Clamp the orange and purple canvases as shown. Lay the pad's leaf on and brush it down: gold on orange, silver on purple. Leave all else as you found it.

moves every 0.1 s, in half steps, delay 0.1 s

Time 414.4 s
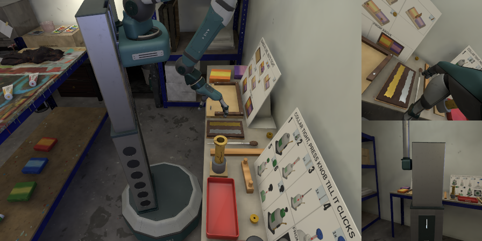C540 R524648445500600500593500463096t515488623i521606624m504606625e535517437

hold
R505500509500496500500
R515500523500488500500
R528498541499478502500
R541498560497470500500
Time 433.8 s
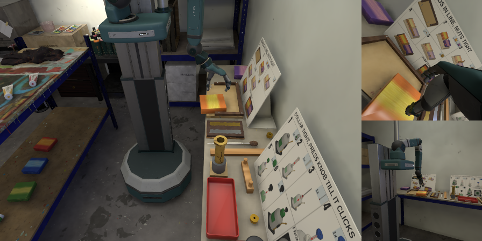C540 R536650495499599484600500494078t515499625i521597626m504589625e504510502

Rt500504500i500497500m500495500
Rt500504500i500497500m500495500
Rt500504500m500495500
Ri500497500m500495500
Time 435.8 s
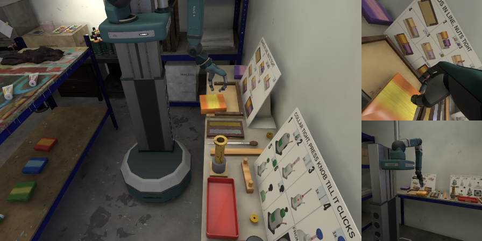C540 R536651495499599485600500494030t515523625i521578626m504557626e504510502

Rt500505500i500493500m500495500
Rt500506500i500493500
Rt500506500i500493500
Rt500506500i500493500
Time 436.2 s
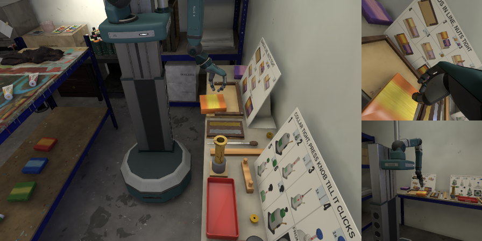C540 R536651495499599485600500494016t515529625i521570626m504551626e504510502

Rt500506500i500493500
Rt500506500i500493500
Rt499506500i500493500
Rt499506499i500493499 B503500502
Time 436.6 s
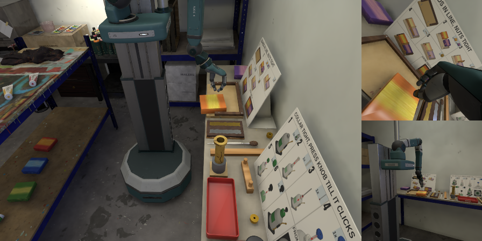C540 R536651495499599485600500494005t516536625i521562626m504551626e504510502

Rt500505499i500492499 B514500510
Ri500493500 B529501522
Rt500503499i500499499m500499499 B542501532
Rt501507498i499497498m500497499 B547501534
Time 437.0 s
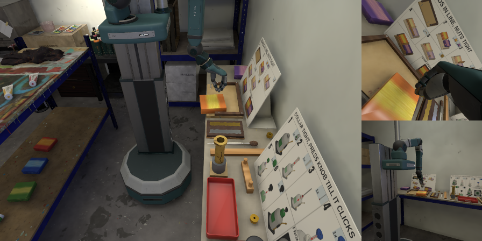C540 R537650493499599484600500497000t515542624i521553626m504551626e505510499

Rt501509497i499496497m500497498 B543501531
Rt500504499i500498499m500499499 B531501524
hold
Rm500499500
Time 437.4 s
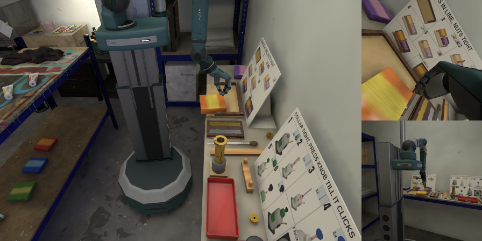C540 R541651485501599485600500506000t515543624i521553625m504550625e508510489

hold
hold
hold
R491510505503502500500t501501500i499500500m500501500
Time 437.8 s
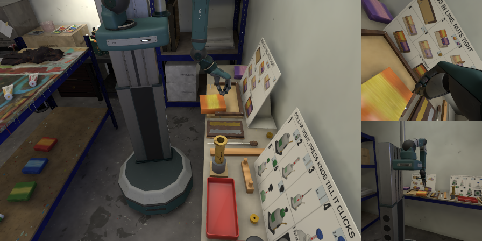C540 R541650485501599485600500506000t515543624i521553625m504550625e508510488

R479518516504502501500t500480504i501521503m499523504
R471526523506504499500t500446498i501553496m498556498
R468528523506504499500t499430486i500565486m500573484
R465532523507504501500t498445483i499552481m501552482
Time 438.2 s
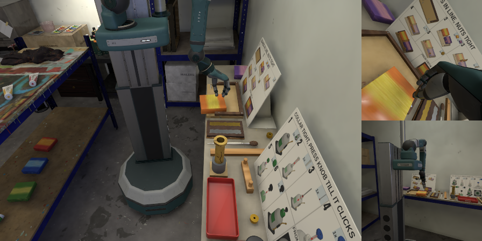C540 R537654488501599487600500504038t515523628i522576628m503575629e509513489

R467530524507504501500t499469483m502525486
R471528523506504499500t501488491m501508494
R476522519506502499500
R485512511
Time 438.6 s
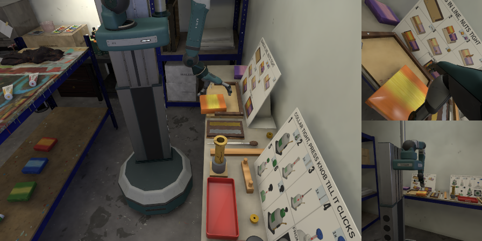C540 R531660493500600492600500501096t514467609i521628609m504627611e512519492

Rm500501499
hold
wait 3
R500500500
hold
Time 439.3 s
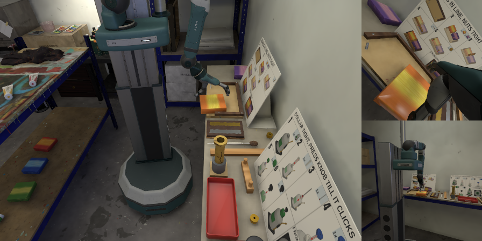C540 R529662494500600493600500501096t515466608i521628609m504629609e512521493

hold
R500514500
R499526502
R499530502
R500528500
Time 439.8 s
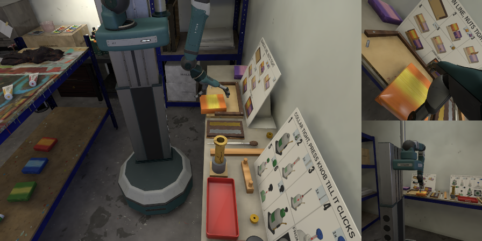C540 R529665494500600493600500501096t515466608i521628609m504629609e513524493

R500526500
R500522500
R500514500
hold
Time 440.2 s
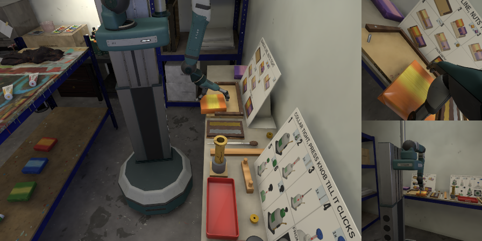C540 R529670494500600493600500501096t515466608i521628609m504629609e514530493

hold
hold
Rt500505505i500494505m500495505
hold
Rt500505504i500494505m500495504
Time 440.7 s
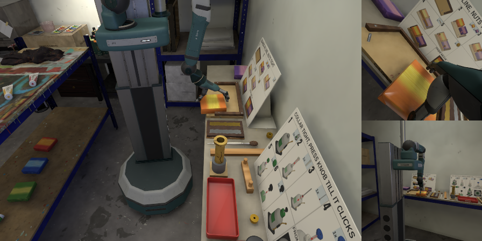C540 R529670494500600493600500501096t515468611i521625611m504627612e514530493

Rt500503502i500494504m500494504
Ri500499501m500494504
Rt500502501m500495504
Rt500502501i500501499m500495504
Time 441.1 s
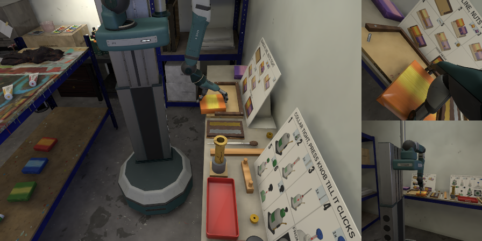C540 R529670494500600493600500501096t515472614i521621615m504620617e514530493

Rt500503501m500500499
Rt500503502
Rt500504503
Rt500501501i500497502m500497502
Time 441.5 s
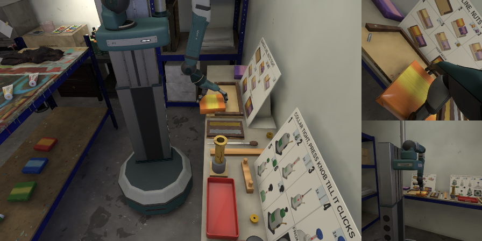C540 R529670494500600493600500501096t515475615i521622614m504619617e514530493

Rt500504502i500495503m500495503
Rt500507503i500494503m500494503
Rm500496502
Rt500508504i500496502m500496502
Rt500508503
Rt500508503i500496502m500495502
Rt500508503i500495502
hold
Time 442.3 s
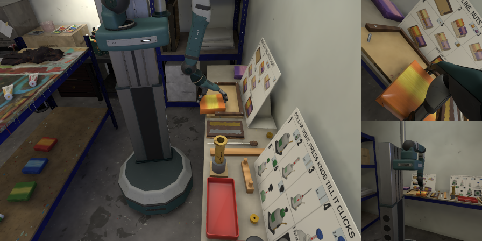C540 R529670494500600493600500501096t515477617i521618616m504618619e514530493

hold
R506500499
R513500500
R517500501
R517500501
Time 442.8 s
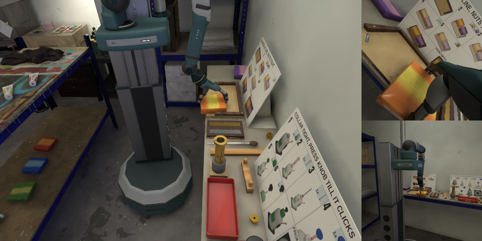C540 R531670494500600493600500501096t515477617i521618616m504617619e514530493

R516500500
R516500500
hold
R504500501502502501500
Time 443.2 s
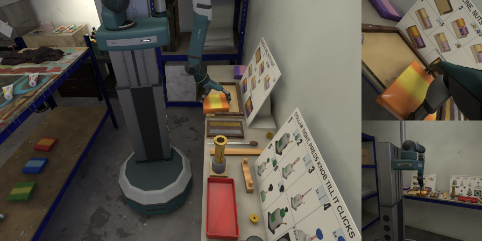C540 R534670494500600493600500501096t515477617i521618616m504617619e514530493

R500500500t500509504m500496501
R500500500500500500500
hold
R500502500
R498510499
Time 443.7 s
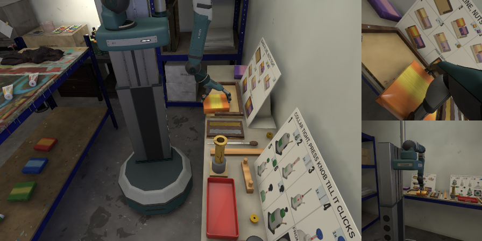C540 R534670494500600494600500501096t515477617i521618616m504617619e514530493

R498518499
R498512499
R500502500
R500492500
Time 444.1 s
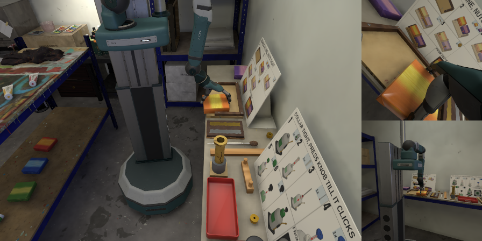C540 R534671494500600494600500501096t515476617i521619616m504618619e514531493

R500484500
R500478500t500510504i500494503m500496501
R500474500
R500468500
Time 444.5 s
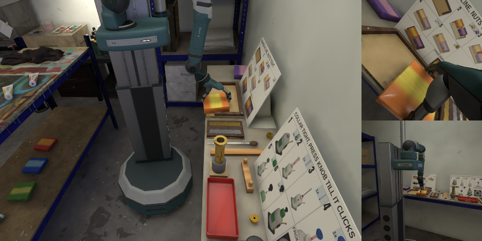C540 R534668494500600494600500501096t515480618i521616617m504616620e514528493

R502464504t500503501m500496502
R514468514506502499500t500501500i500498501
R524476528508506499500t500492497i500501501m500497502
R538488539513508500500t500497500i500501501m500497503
